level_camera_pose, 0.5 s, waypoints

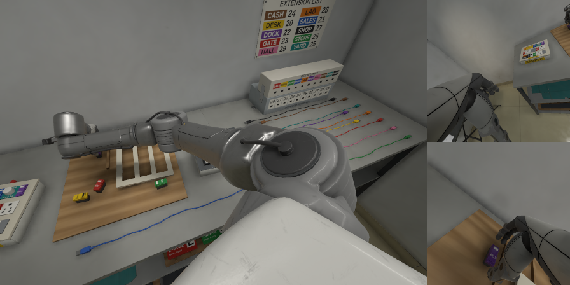R -511 586 534, 1 100 0, -39 1 92, 63, tips 12 11 134, 25 91 136, 7 89 135, -11 43 71. L -620 333 -312, 0 100 0, 79 0 -61, 104, tips 9 10 133, 25 -112 135, 6 -113 135, -11 -113 131. Base. Head -52 46. Camera 642, 0 72 70, 100 0 0
R372646383501600500461501592063t500500500i500500500m500500500r500500500 L345583172500600500579500439104t500500500i500500500m500500500r500500500 B500500500 E500500

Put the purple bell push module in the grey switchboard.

R373651383501600500461500592043t502509500i500487500m500489500 E501500
